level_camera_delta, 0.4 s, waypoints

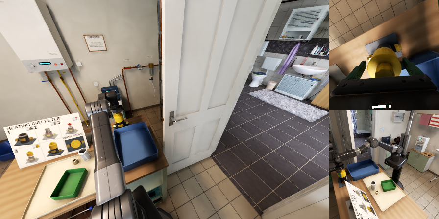R -426 648 790, 0 100 0, 100 0 7, 104. Base. Camera 779, 0 58 82, 100 0 0

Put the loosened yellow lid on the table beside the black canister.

R500500499500499500462 B500500500
